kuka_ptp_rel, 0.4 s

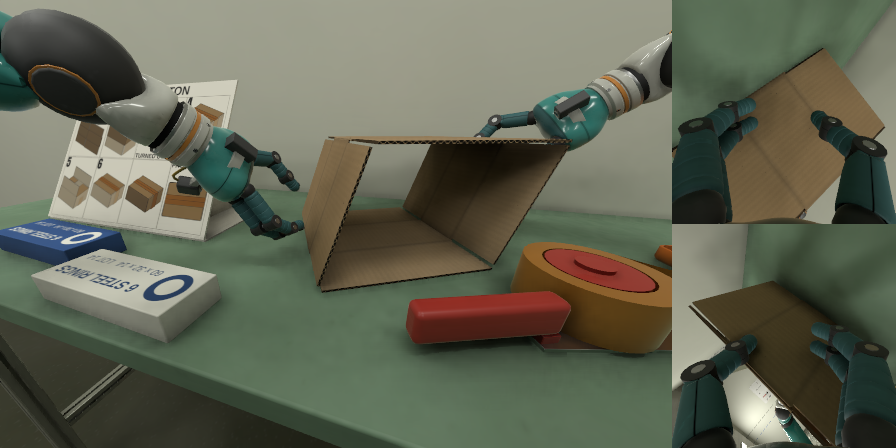R joints 69 93 -62 93 -35 41 -35, 566 -327 123, 46 66 -60, -71 -13 -69, 60, tips 0 -39 145, 12 38 147, -12 38 147. L joints 85 59 -75 114 -131 36 75, 542 10 70, 49 -61 -63, 76 -5 65, 60, tips 0 39 145, 12 -39 147, -12 -37 147. Torso joints 446. Base. Head -8 22. Camera 197 -13 174, 92 -13 -37, -14 -99 0

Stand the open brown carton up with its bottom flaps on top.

R: PTP_REL {A1 -16.54, A2 -0.44, A3 10.50, A4 3.90, A5 15.65, A6 -11.76, A7 -27.67}
R: GRIP(59.3)
L: PTP_REL {A1 -9.39, A2 -2.03, A3 6.23, A4 5.84, A5 -25.73, A6 5.47, A7 4.98}
L: GRIP(59.6)
